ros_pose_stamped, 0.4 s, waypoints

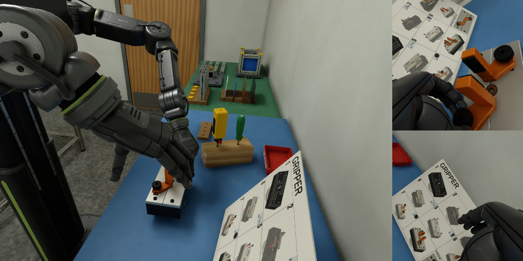R 554 -362 348, 0 0 -100, 97 26 0, 81, tips 13 -10 103, 18 89 104, 3 90 105, -11 90 102, -24 88 86. L 533 -56 111, 0 1 -100, -63 78 1, 19, tips 11 -23 104, 20 -54 105, 6 -55 105, -8 -35 48, -18 -34 44. Base. Camera 653 -596 570, -13 85 -51, 99 16 3
right_pose: {position: {x: 0.5543, y: -0.3623, z: 0.3477}, orientation: {x: -0.608, y: -0.794, z: 0.001, w: 0.000}}
right_gripper: {position: 0.0806}
right_thumb: {thumb_x: 0.0126, thumb_y: -0.0104, thumb_z: 0.1033}
right_index: {index_x: 0.0177, index_y: 0.0890, index_z: 0.1042}
right_middle: {middle_x: 0.0033, middle_y: 0.0897, middle_z: 0.1053}
right_ring: {ring_x: -0.0105, ring_y: 0.0900, ring_z: 0.1021}
right_little: {little_x: -0.0237, little_y: 0.0879, little_z: 0.0857}
left_pose: {position: {x: 0.5332, y: -0.0559, z: 0.1107}, orientation: {x: 0.333, y: -0.943, z: -0.004, w: 0.001}}
left_gripper: {position: 0.0189}
left_thumb: {thumb_x: 0.0112, thumb_y: -0.0234, thumb_z: 0.1039}
left_index: {index_x: 0.0203, index_y: -0.0543, index_z: 0.1046}
left_middle: {middle_x: 0.0059, middle_y: -0.0554, middle_z: 0.1048}
left_ring: {ring_x: -0.0081, ring_y: -0.0346, ring_z: 0.0478}
left_little: {little_x: -0.0181, little_y: -0.0342, little_z: 0.0438}
base: {forward: 0.0000, left: 0.0000, turn_left: 0.000}

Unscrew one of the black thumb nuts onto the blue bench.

right_pose: {position: {x: 0.5543, y: -0.3615, z: 0.3480}, orientation: {x: -0.608, y: -0.794, z: 0.001, w: 0.000}}
right_thumb: {thumb_x: 0.0125, thumb_y: -0.0103, thumb_z: 0.1033}
right_index: {index_x: 0.0178, index_y: 0.0890, index_z: 0.1043}
right_middle: {middle_x: 0.0033, middle_y: 0.0896, middle_z: 0.1053}
right_ring: {ring_x: -0.0106, ring_y: 0.0899, ring_z: 0.1022}
right_little: {little_x: -0.0237, little_y: 0.0878, little_z: 0.0858}
left_pose: {position: {x: 0.5337, y: -0.0562, z: 0.1110}, orientation: {x: 0.423, y: -0.906, z: 0.000, w: 0.001}}
left_gripper: {position: 0.0041}
left_thumb: {thumb_x: 0.0159, thumb_y: -0.0506, thumb_z: 0.0926}
left_index: {index_x: 0.0180, index_y: -0.0412, index_z: 0.0998}
left_middle: {middle_x: 0.0049, middle_y: -0.0404, middle_z: 0.0988}
left_ring: {ring_x: -0.0082, ring_y: -0.0351, ring_z: 0.0472}
left_little: {little_x: -0.0181, little_y: -0.0351, little_z: 0.0429}
base: {forward: 0.0000, left: 0.0002, turn_left: 0.000}
